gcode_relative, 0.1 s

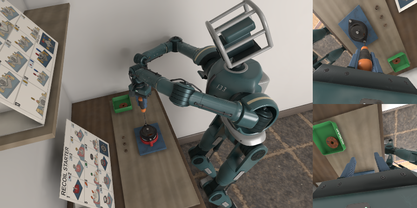R 404 -370 163, 1 0 -100, -100 -1 -1, 55. L 455 -150 230, 2 4 -100, 67 -74 -1, 29. Base. Camera 523 754 1030, -12 -74 -67, -97 24 -10

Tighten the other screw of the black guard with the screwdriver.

T2 G91 G1 X-0.1 Y0.2 Z-0.8 A-0.1 B0.0 C-6.1 S0.5
